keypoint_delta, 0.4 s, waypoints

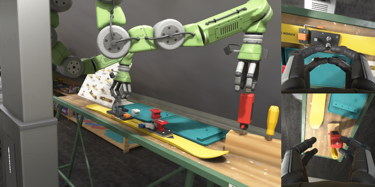R 370 138 843, -2 100 0, 55 1 83, 61, tips 18 -38 146, 18 39 146, -18 39 146, -18 -39 146. L -100 298 1269, -11 99 -10, -75 -2 66, 8, tips 18 12 131, 18 -12 131, -18 -7 131, -18 6 131. Base. Camera 1249, 1 20 98, 100 -4 0

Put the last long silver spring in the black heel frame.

R501500500497500496501501504t500499500i500500500m500500500r500500500 L500508500506500496494500506t500498499i500504498m500504498r500496498 B500500500
